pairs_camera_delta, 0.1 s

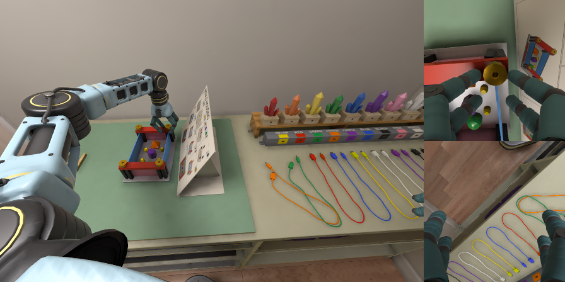R 473 158 306, 0 71 71, -76 -46 46, 112, tips 19 -66 131, 19 66 131, -19 66 131, -19 -66 131. L -201 -57 740, 0 71 71, 100 5 -5, 31, tips 19 23 131, 19 -24 131, -19 -23 131, -19 23 131. Base. Head 27 45. Camera 603, 0 -71 -71

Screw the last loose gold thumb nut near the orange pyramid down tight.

R: position x=+0 y=+0 z=+0 index index_x=+0 index_y=+0 index_z=+0 middle middle_x=+0 middle_y=+0 middle_z=+0 ring ring_x=+0 ring_y=+0 ring_z=+0 | L: position x=+11 y=-2 z=+2 rotation rx=+0.2 ry=-23.8 rz=-23.9 grip=-1 thumb thumb_x=+0 thumb_y=+0 thumb_z=+0 index index_x=+0 index_y=+0 index_z=+0 middle middle_x=+0 middle_y=+1 middle_z=+0 ring ring_x=+0 ring_y=+0 ring_z=+0 | base forward=+0 left=+0 turn_left=+0.0
